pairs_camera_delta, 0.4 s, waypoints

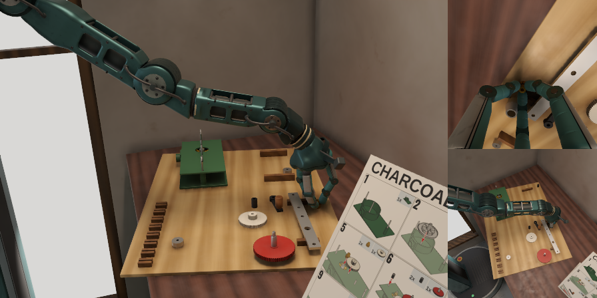R 222 121 1116, 19 91 37, -98 20 1, 10, tips 0 -13 153, 12 7 153, -12 7 153. Base. Camera 562, -5 -93 -37

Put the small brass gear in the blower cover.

position x=-5 y=-11 z=+1 rotation rx=+0.0 ry=-0.5 rz=-0.1 grip=-10 thumb thumb_x=+0 thumb_y=+11 thumb_z=-6 index index_x=-14 index_y=-8 index_z=-9 middle middle_x=+15 middle_y=-8 middle_z=-8
